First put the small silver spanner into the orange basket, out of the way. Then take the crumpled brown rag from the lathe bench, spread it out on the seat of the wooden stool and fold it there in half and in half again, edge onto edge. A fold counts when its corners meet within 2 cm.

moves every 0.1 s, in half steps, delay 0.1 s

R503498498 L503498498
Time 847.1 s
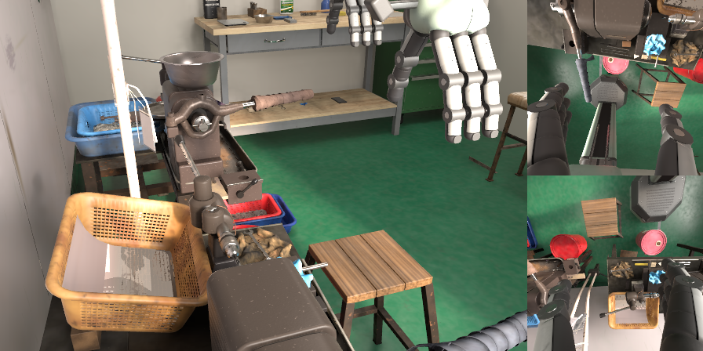C525 R540534494500600499531499405126t500425645i523574647m500574647r477574647e613458515 L548539390500600500470500595126t500576645i523426647m500426647r477426647e620452350

Ri500503499r500503499
Ri500511495r500511495
Ri500517491r500517491
Ri500519489r500519489
Ri500517489r500517489
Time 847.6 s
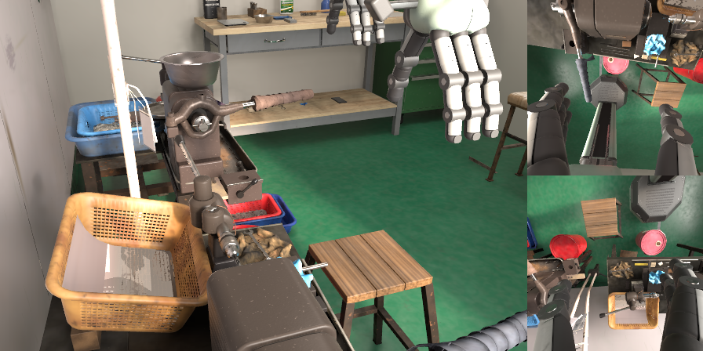C525 R540534494500600499531499405126t500425645i523585641m500574647r477585641e613458515 L548539390500600500470500595126t500576645i523426647m500426647r477426647e620452350

Ri500512491r500512491
Ri500509493r500509493
hold
hold
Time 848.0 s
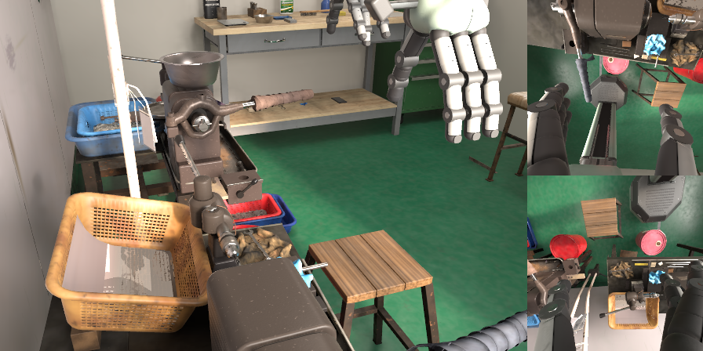C525 R540534494500600499531499405126t500424645i523602629m500574647r477602629e613458515 L548539390500600500470500595126t500576645i523426647m500426647r477426647e620452350

R501502497t500504500m500496500
R498508497t500507500m500493500
R492516495t500510500m500490500
R488524493t500511500m500490500
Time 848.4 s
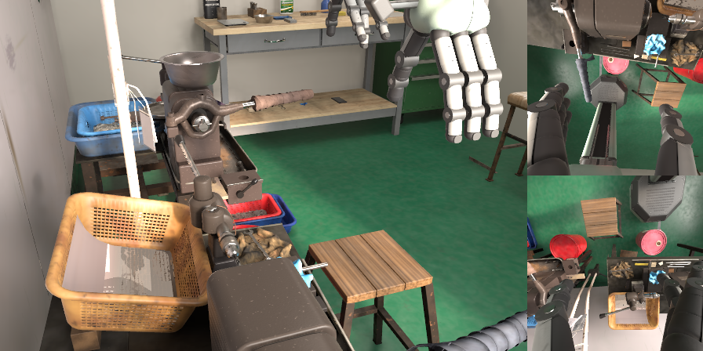C525 R539536494500600499530499405118t500431645i523603629m500567647r477603629e611459515 L548539390500600500470500595126t500576645i523426647m500426647r477426647e620452350

R488522493t500510500m500490500
R492516495t500508500m500489500
R498508497t500506499m500489499
Rt500506499m500489499
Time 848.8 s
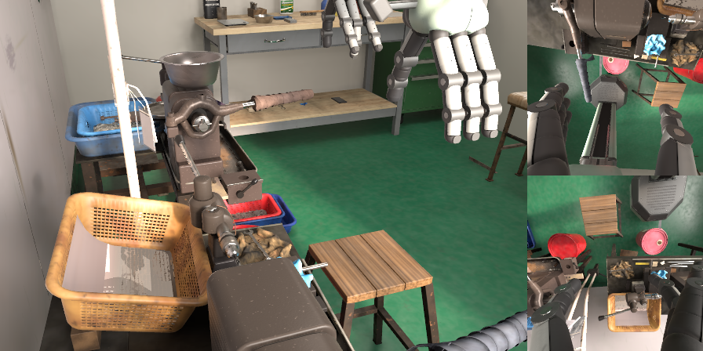C525 R536540493500600499530499405095t500441646i523603629m500554647r477603629e609460516 L548539390500600500470500595126t500576645i523426647m500426647r477426647e620452350

Rt500506499m500490498
Rt500507500m500489495
Rt500508500m500489490
Rt500509500m500489487
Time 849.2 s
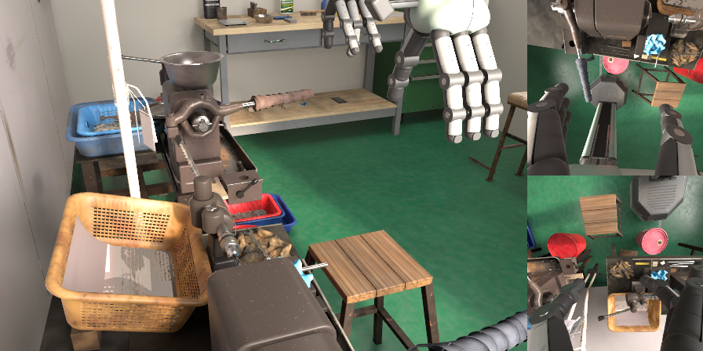C525 R536540493500600499530499405077t500447645i523603629m500542643r477603629e609460516 L548539390500600500470500595126t500576645i523426647m500426647r477426647e620452350

R503498498t500509496m500490489
R505496497t500509493m500490493
Rt500509490m500489497
Rt500509488m500490499
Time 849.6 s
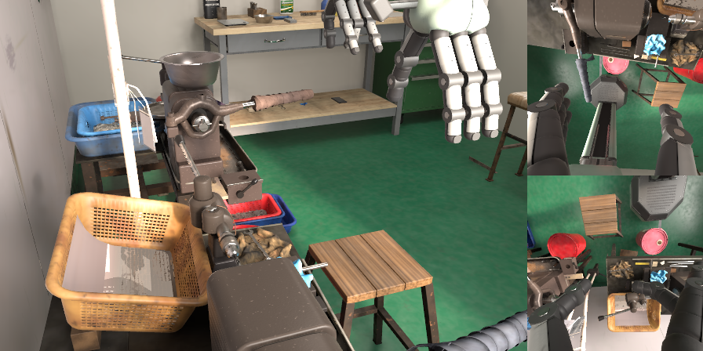C525 R536540493500600499530499405050t500459640i523603629m500527631r477603629e609460516 L548539390500600500470500595126t500576645i523426647m500426647r477426647e620452350

Rt500510489m500490500
Rt500510493m500495500
Rt500508497m500495500
R503504498t500507500m500496500e497506499 L503506498e497508502
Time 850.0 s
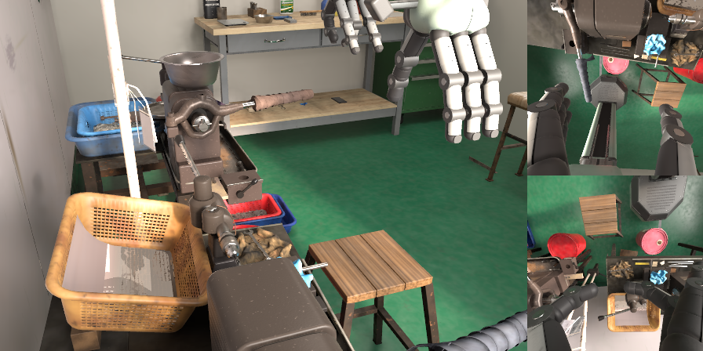C525 R536540493500600499530499405030t500470628i523603629m500518630r477603629e609460516 L548539390500600500470500595126t500576645i523426647m500426647r477426647e620452350

R503518498t500506500e497520499 L503520498e497522502
R504534500t500507500e497536499 L503534498e497538502
R502544499t500505500e496544500 L502544499e494546502
R502548499t500505500e495546503 L503550501e493546500
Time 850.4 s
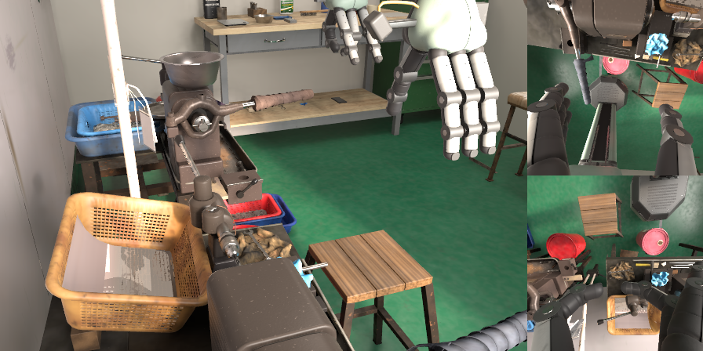C525 R537546493500600499530499405021t500476629i523603629m500515630r477603629e609465516 L548545390500600500470500595126t500576645i523426647m500426647r477426647e620457350

R503544498t500504500e496542500 L504544500e497544502
R505540497t500505500e497542499 L503540498e497544502
R505536497t500501499m500498499e497540499 L503536498e498542504
R504536500t500503498i500498502m500494497r500498502e497540499 L503538498e498542504
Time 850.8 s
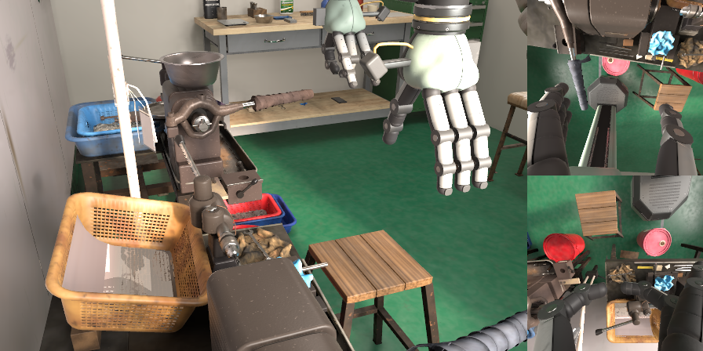C525 R537556493500600499530499405016t500481629i523603629m500515630r477603629e608474517 L548555390500600500470500595126t500576645i523426647m500426647r477426647e619466350

R503534501t500501500i500499500m500500501r500499500e498538497 L503534498e500540504
R502524499t500502500m500499500e499532491 L503524501e503538505
Ri500501499m500503502r500501499e498516494
Ri500504496r500504496 L503500498
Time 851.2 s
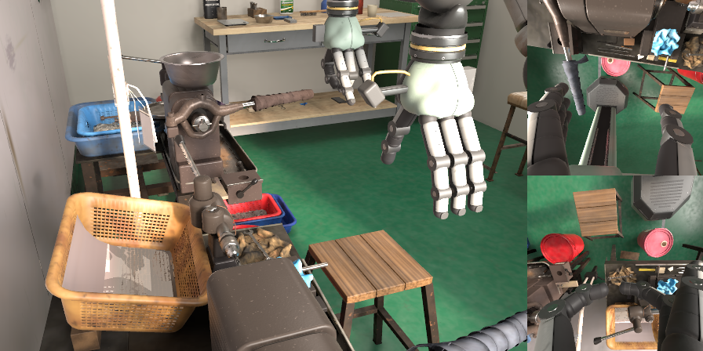C525 R536563493500600499531499405013t500482629i523599632m500513630r477599632e609483516 L548562390500600500470500595126t500576645i523426647m500426647r477426647e620475350

Rt500501500i500504496r500504496
Ri500504496m500501500r500504496
hold
hold
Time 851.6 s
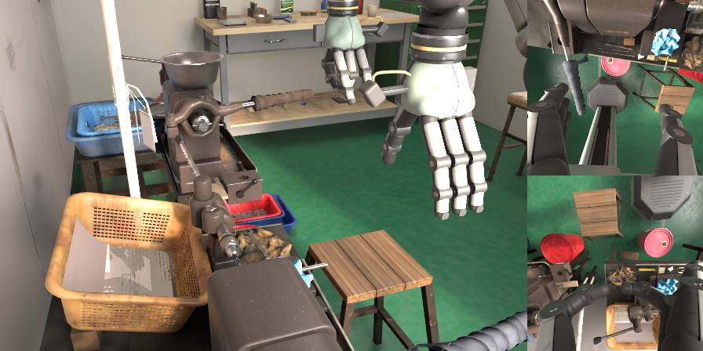C525 R536563493500600499530499405014t500483629i523599632m500515631r477599632e609483516 L548562390500600500470500595126t500576645i523426647m500426647r477426647e620475350

R503498501
R503500505498500501500
R503502512497498502500
R503504519493498504500
R503506527490498504500
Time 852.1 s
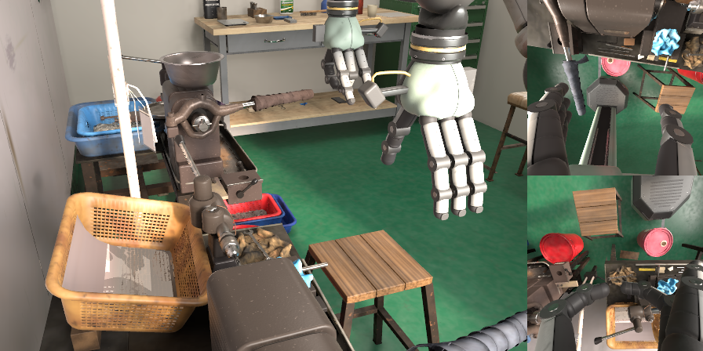C525 R536563495499600498531498405014t500483629i523599632m500515631r477599632e610485519 L548562390500600500470500595126t500576645i523426647m500426647r477426647e620475350

R503510531490496504500
R503516534489494505500e508534535
R504522536486492504500e511544543
R502530537484492505500e511548543
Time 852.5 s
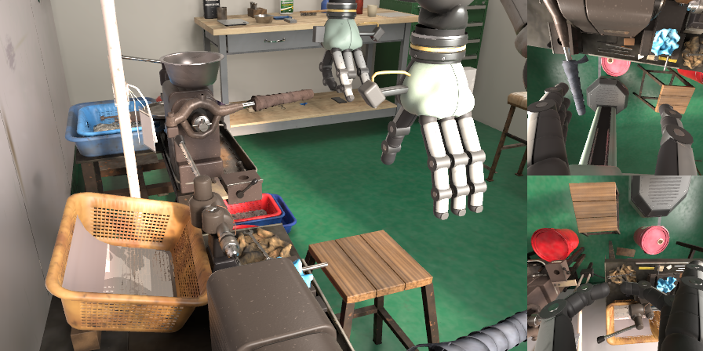C525 R536567502496599488535490407014t500483629i523599632m500515631r477599632e614492527 L548562390500600500470500595126t500576645i523426647m500426647r477426647e620475350

R504536536484490505500e511554543
R503544531483486506500e506562543
R502552525481484507500e505570544
R499560517481482507500e500574540
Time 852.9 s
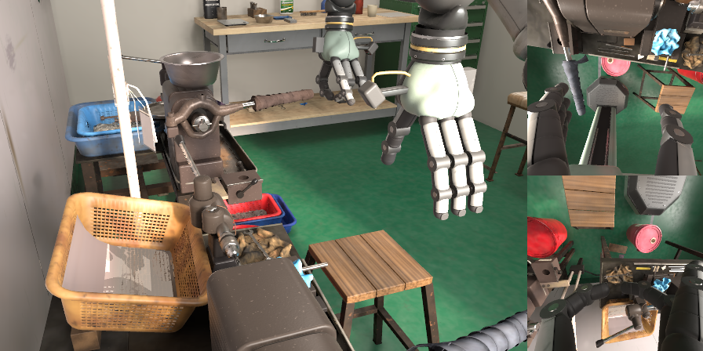C525 R536576509494597475544480412014t500483629i523599632m500515631r477599632e616506537 L548561390500600500470500595126t500576645i523426647m500426647r477426647e620475350

R496570505481478507500e492582536
R493576493482474509500e483586530
R490578478480470510500e476592525
R488578463481466512500e467588516
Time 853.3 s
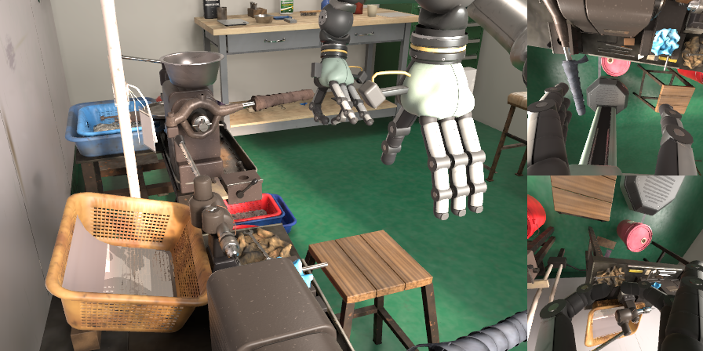C525 R535592509494591459560471426014t500483629i523599632m500515631r477599632e613525544 L548562390500600500470500595126t500576645i523426647m500426647r477426647e620475350

R484582449483462511500e455588507
R480578435484460512500e444590498
R477572420486456516500e438582488
R475564409487452517500e431570477
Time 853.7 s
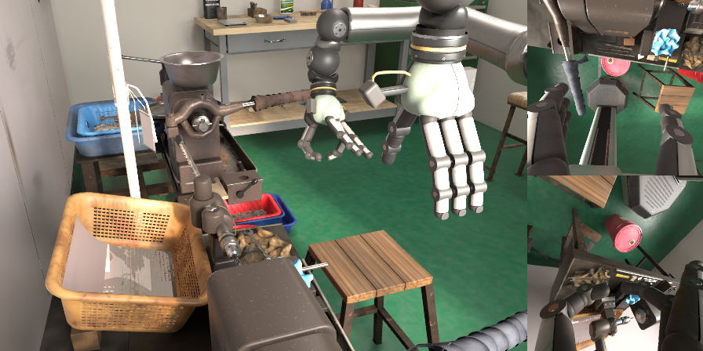C525 R530610496501584446582469452014t500483629i523599632m500515631r477599632e602543544 L548562390500600500470500595126t500576645i523426647m500426647r477426647e620475350

R477558401490446518500e424562466
R477548396492444521500e418550457
R474536393496442524500e419536447
R477530396499442524500e417524441
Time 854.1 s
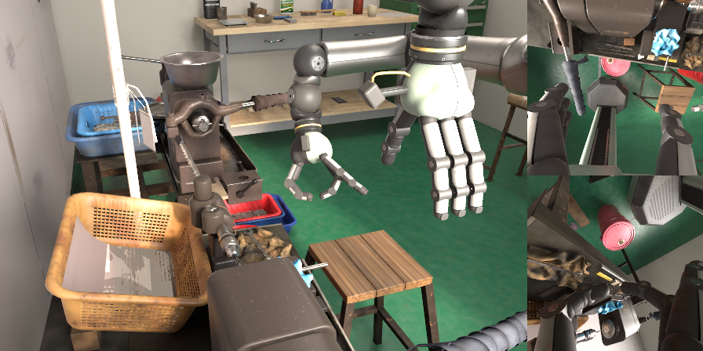C525 R525622474512581443598480492014t500483629i523599632m500515631r477599632e585554535 L548561390500600500470500595126t500576645i523426647m500426647r477426647e620475350

R476518404502442525500e421506436
R478510410504442526500e424492432
R476502421507444526500e427480430
R473496435512446526500e432472427
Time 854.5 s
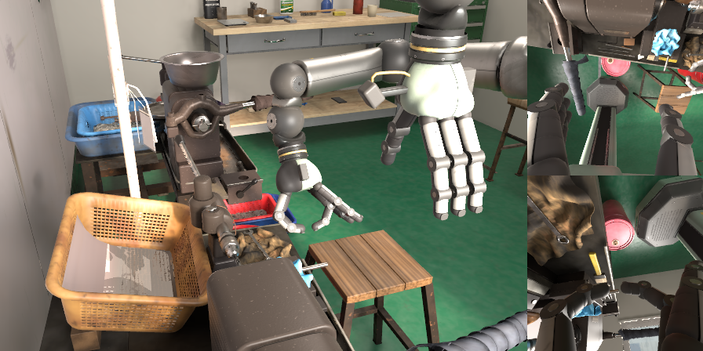C525 R519627454520585452593498536014t500483629i523599632m500515631r477599632e568553520 L548562390500600500470500595126t500576645i523426647m500426647r477426647e620475350

R469490456515456524500e446462435
R468486475518464521500e456454442
R466484498522476519500e469450451
R464482518524490515500e478450462 Le497502502
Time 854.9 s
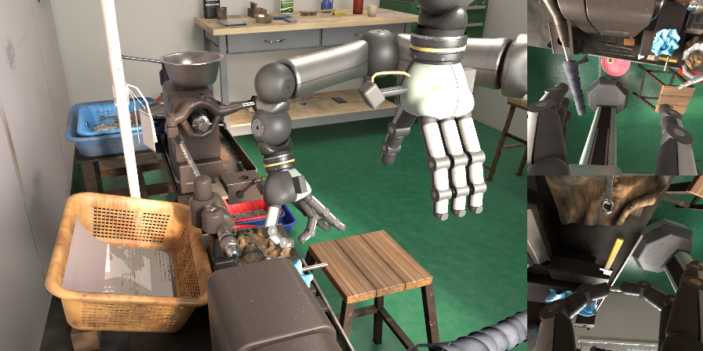C525 R513625446519592467578506562014t500483629i523599632m500515631r477599632e560546510 L548562390500600500470500595126t500576645i523426647m500426647r477426647e620475350

R462482536524502511500e488454474
R463480550521512510500e495458482
R467478556520518509500e501460490
R472480560519522507500e502466492
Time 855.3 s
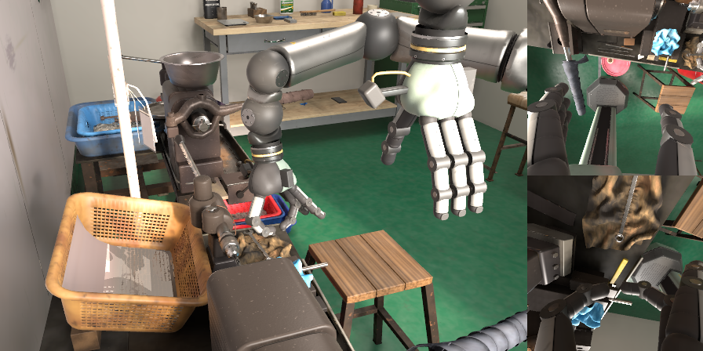C525 R502621456509598485578502562014t500483629i523599632m500515631r477599632e558534504 L548562390500600500470500595126t500576645i523426647m500426647r477426647e620475350

R475480561516524506500e502474496
R480482558513522506500e506478501
R485484550510520505500e506480501
R488486541509518506500e506484501
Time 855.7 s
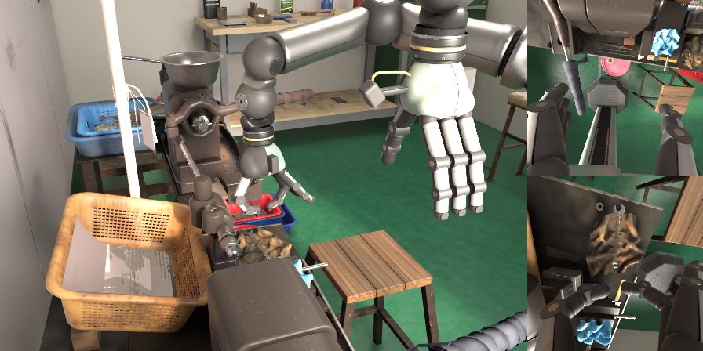C525 R497618468504600494587500550014t500483629i523599632m500515631r477599632e559529505 L548561390500600500470500595126t500576645i523426647m500426647r477426647e620475350

R491488534508514505500e501490497
R496490524506510501500e501494497
R499492513504506502500e501494497
R502496506
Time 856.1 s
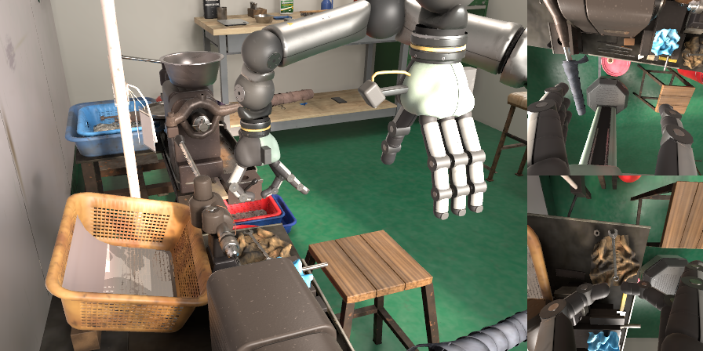C525 R494615476500600499592500539014t500483629i523599632m500515631r477599632e560526506 L548562390500600500470500595126t500576645i523426647m500426647r477426647e620475350

hold
hold
R503500498
R502510496
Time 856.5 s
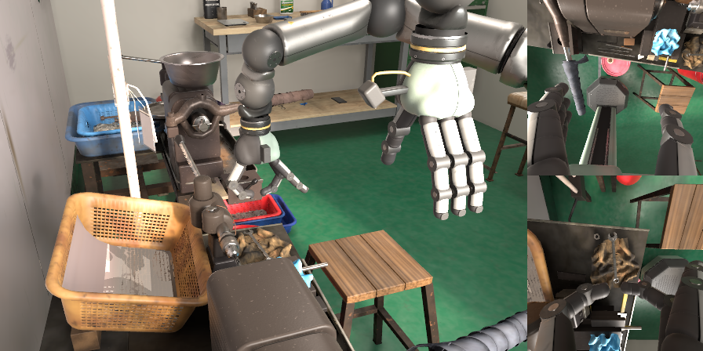C525 R494615477500600500592500539014t500483629i523599632m500515631r477599632e560526506 L548562390500600500470500595126t500576645i523426647m500426647r477426647e620475350

R501522497500502500500
R502540499
R502552499
R501556497
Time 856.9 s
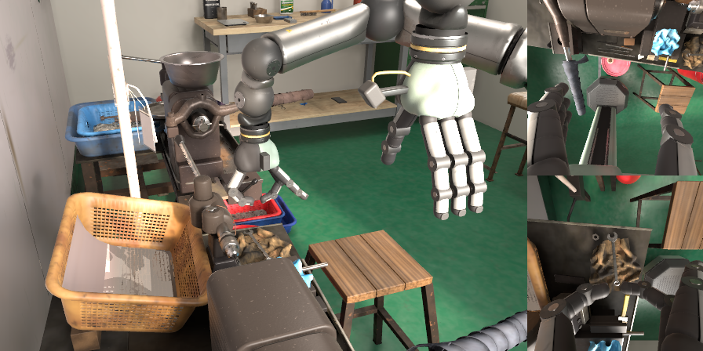C525 R494621477500600500592500539014t500483629i523599632m500515631r477599632e559528505 L548562390500600500470500595126t500576645i523426647m500426647r477426647e620475350

R501554497
R501552497
R502548499
R502542499
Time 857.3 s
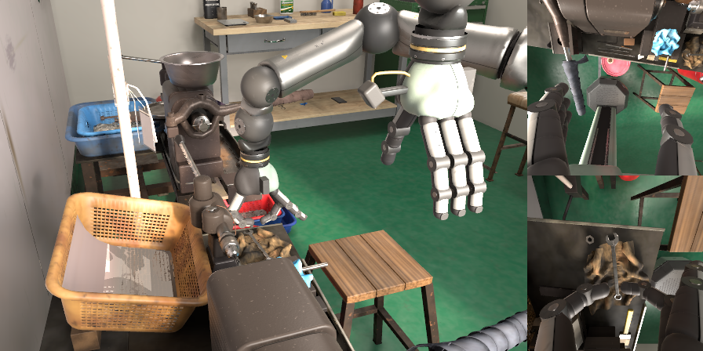C525 R494634476500600500592500538014t500483629i523599632m500515631r477599632e557535504 L548562390500600500470500595126t500576645i523426647m500426647r477426647e620475350

R502536499
R503530498
R502522499e495526496
R502512499
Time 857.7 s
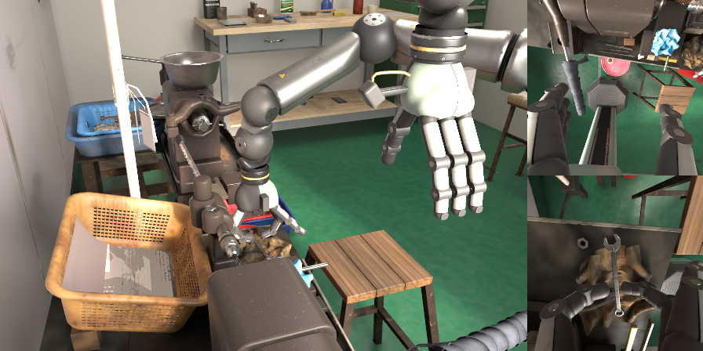C525 R493643476500600500592500539014t500483629i523599632m500515631r477599632e556541503 L548562390500600500470500595126t500576645i523426647m500426647r477426647e620475350

hold
R503496498
hold
hold
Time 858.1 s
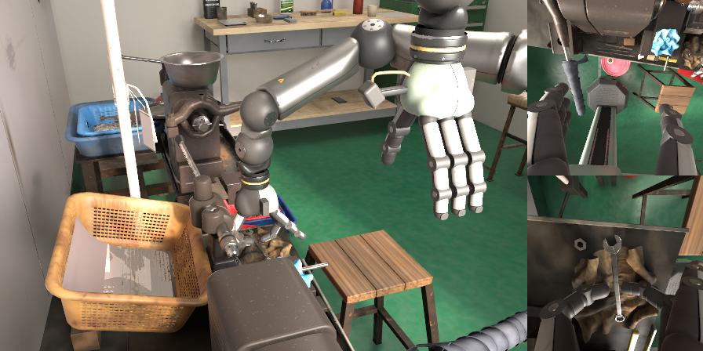C525 R494644476500600500592500539014t500483629i523599632m500515631r477599632e556541504 L548562390500600500470500595126t500576645i523426647m500426647r477426647e620475350

R502502499
R502506499
R503508501
R503508501
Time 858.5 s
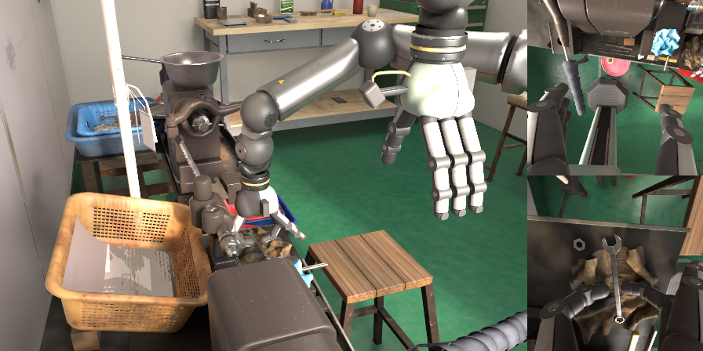C525 R493645476500600500592500539014t500483629i523599632m500515631r477599632e556542503 L548562390500600500470500595126t500576645i523426647m500426647r477426647e620475350

R503508501
R502498499
hold
Rt500500501m500501501
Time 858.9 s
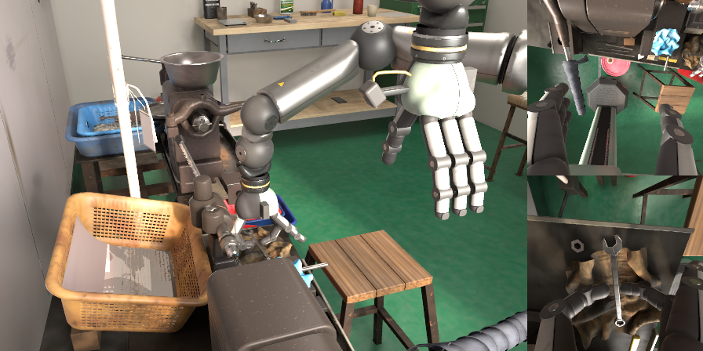C525 R493646476500600500592500539013t500484628i523599632m500515630r477599632e556542503 L549562390500600500470500595126t500576645i523426647m500426647r477426647e620475350

hold
R504498500
Rt500499501
Rt500500501i500503497m500500501r500503497
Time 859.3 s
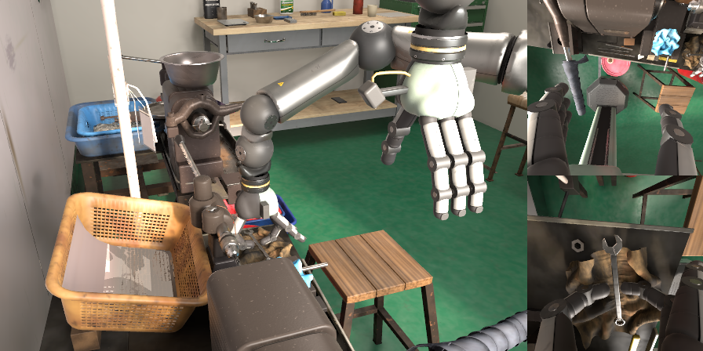C525 R494646476500600500592500539013t500484629i523599632m500515630r477599632e556542503 L548562390500600500470500595126t500576645i523426647m500426647r477426647e620475350

Rt500504500m500496500
Rt500505500m500495500
Rm500495500
Rt500504500m500495500
Rt500503500m500495500
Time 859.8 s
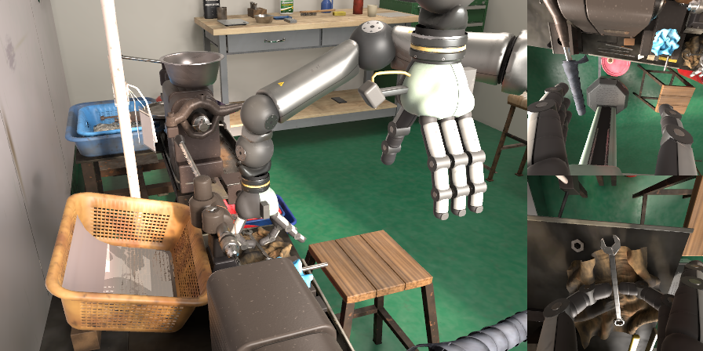C525 R494646476500600500592500539006t500487629i523599633m500511631r477599633e556542503 L548562390500600500470500595126t500576645i523426647m500426647r477426647e620475350

Rt500500499m500498499
R502500499t500502498i500501499m500494497r500501499
Rt500503498i500498502r500498502
Ri500496503r500496503
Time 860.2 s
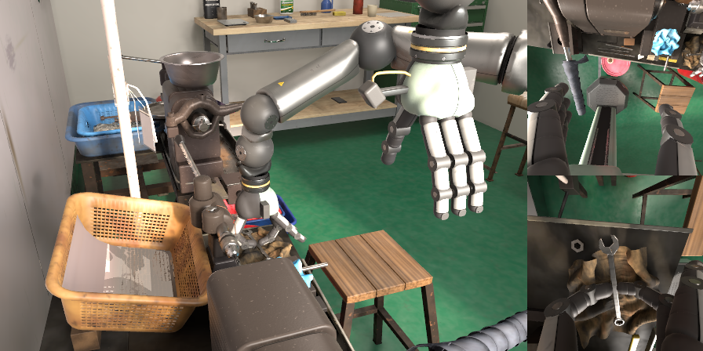C525 R494646476500600500592500539003t500488628i523598633m500509630r477598633e556542503 L548562390500600500470500595126t500576645i523426647m500426647r477426647e620475350

Ri500496503r500496503
Ri500496503r500496503
Ri500495503r500495503
hold
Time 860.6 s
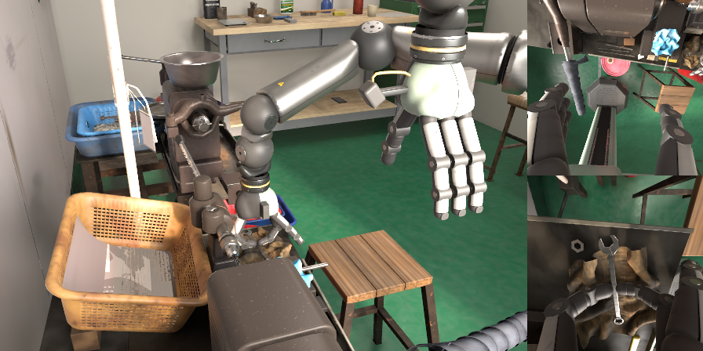C525 R494646476500600500592500539002t500488628i523592638m500508630r477591638e556542503 L548562390500600500470500595126t500576645i523426647m500426647r477426647e620475350

hold
R502490499i500494504r500495503
R502482499i500493504r500494503
R502478499
R503478498r500496502
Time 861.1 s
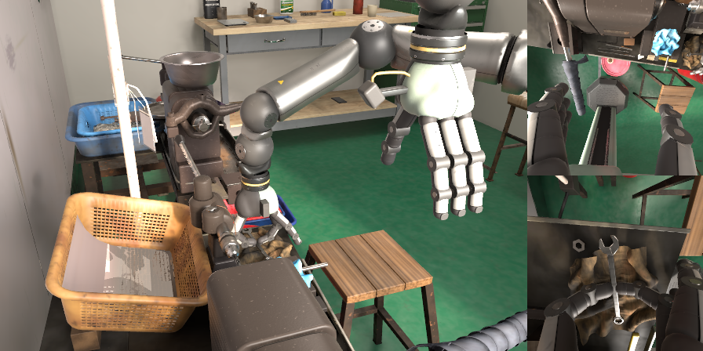C525 R493644476500600500592500539002t500488629i523588640m500508630r477585641e556541504 L548562390500600500470500595126t500576645i523426647m500426647r477426647e620475350

R503476498i500496502r500498501
R503472501
R503462501
R504452500
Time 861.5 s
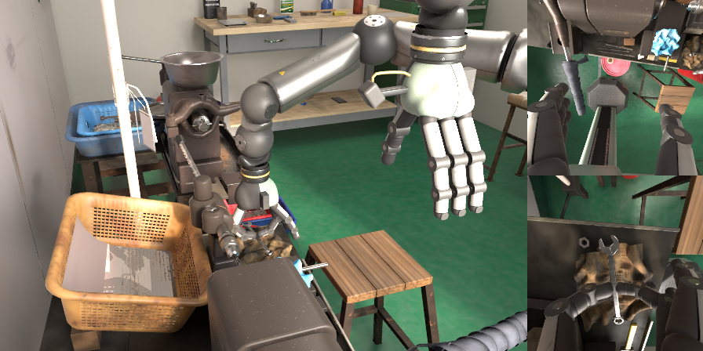C525 R494640476500600500592500539002t500488629i523583642m500508630r477583643e557539504 L548562390500600500470500595126t500576645i523426647m500426647r477426647e620475350

R503456498
R502468499
R502484499
hold
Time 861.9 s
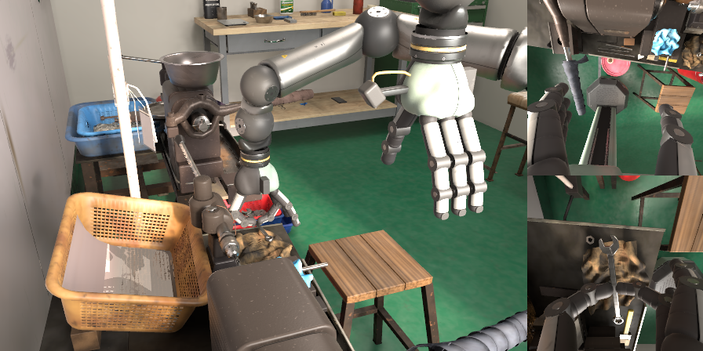C525 R494631476500600500592500538002t500488629i523583643m500508630r477583643e558536506 L548562390500600500470500595126t500576645i523426647m500426647r477426647e620475350

hold
hold
R504482495500496500500
R505464492499490503500
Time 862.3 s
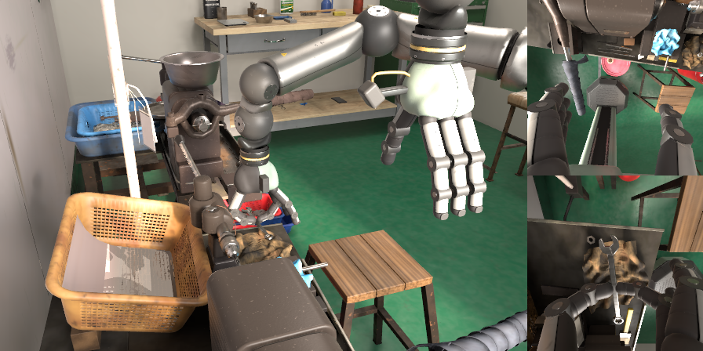C525 R494630476500600500592500540002t500488629i523583643m500508630r477583643e558535506 L548562390500600500470500595126t500576645i523426647m500426647r477426647e620475350

R504438491499482503500
R506420491499478503500
R508404486500472504500e513446499
R508396486500470504500e515436493
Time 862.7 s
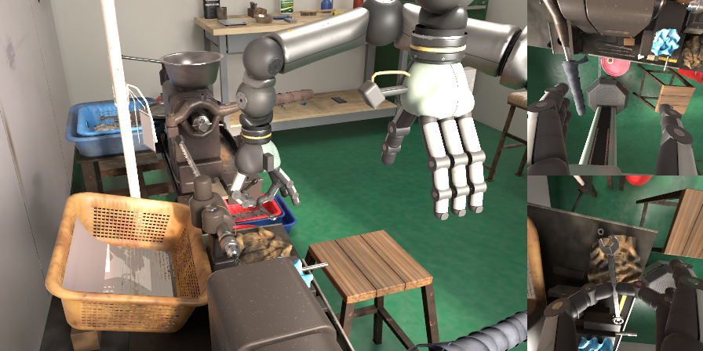C525 R494614474497600499584503555002t500488629i523583643m500508630r477583643e561527507 L548562390500600500470500595126t500576645i523426647m500426647r477426647e620475350

R506392484500468504500e515438490
R504394481500466507500e516436485
R499404477502468506500e513442475
R492414469503466508500e504452469
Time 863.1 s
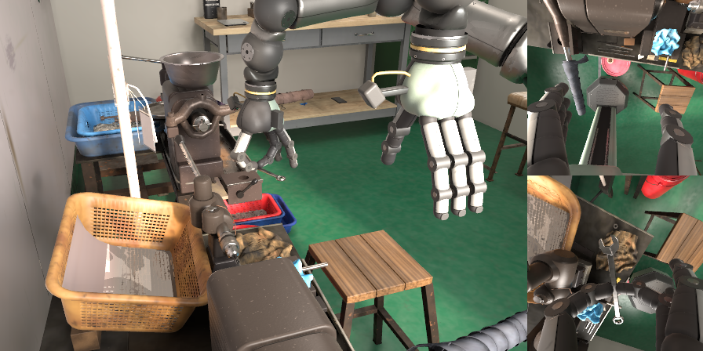C525 R494591470493600498568506573002t500488629i523583643m500508630r477583643e565513505 L549562390500600500470500595126t500576645i523426647m500426647r477426647e620475350

R481430460504464510500
R474446455504466510500
R468458449503466512500
R462470448504466514500
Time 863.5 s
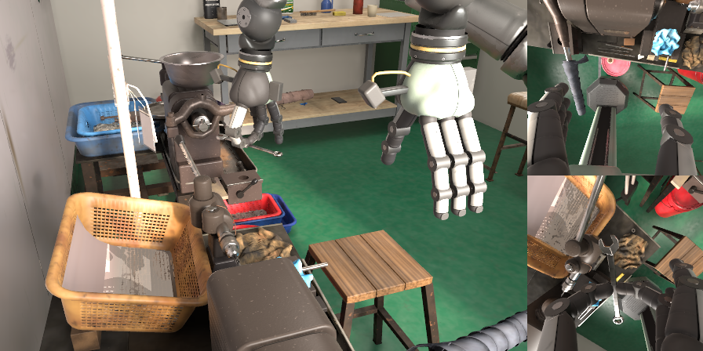C525 R489580462487599498548508587002t500488629i523583643m500508630r477583643e564507499 L548562390500600500470500595126t500576645i523426647m500426647r477426647e620475350

R458480446507466515500
R455488441507466515500
R453492437505466516500
R451496439505468516500
